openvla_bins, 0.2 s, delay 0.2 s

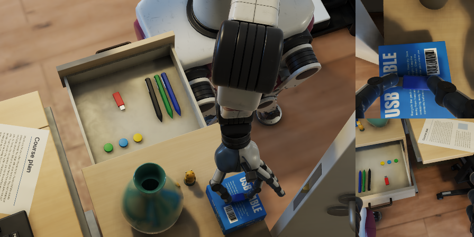R -336 -380 1322, 10 95 29, -98 14 -12, 126, tips 0 -75 145, 23 74 147, 0 74 147, -23 74 147. L 134 168 1309, 9 83 56, -98 18 -11, 34, tips 0 24 145, 23 -90 139, 0 -28 147, -23 -90 139. Camera 1443, 2 -40 -92

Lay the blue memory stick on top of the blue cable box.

128 128 128 128 128 128 255 128 128 128 128 128 128 128 128 128 128 128 128 128 128 128 128 128 128 101 128 129 128 128 127 127 128 127 128 128 127 127
